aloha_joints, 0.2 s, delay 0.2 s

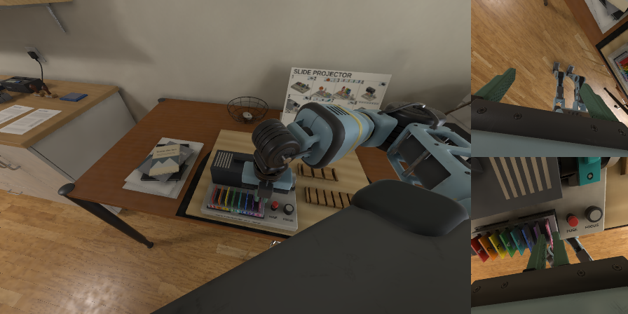R joints 104 51 -83 136 -97 94 -61, 351 -190 114, 1 0 -100, -58 -82 0, 12. L joints 150 58 -86 107 -60 115 -123, 397 304 401, 0 0 -100, 0 -100 0, 110. Torso joints 419. Base. Head -24 47. Camera 180 -33 521, 62 -28 -73, -41 -91 0
[2.613, 1.005, -1.494, 1.866, -1.054, 2.011, -2.147, 1.00, 1.816, 0.891, -1.451, 2.371, -1.688, 1.636, -1.059, 0.11, 0.419, 0.000, 0.000, 0.000, -0.423, 0.824]

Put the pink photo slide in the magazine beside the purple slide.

[2.613, 1.005, -1.494, 1.866, -1.055, 2.011, -2.147, 1.00, 1.858, 0.888, -1.409, 2.375, -1.614, 1.671, -1.051, 0.11, 0.419, 0.000, 0.000, 0.000, -0.423, 0.824]
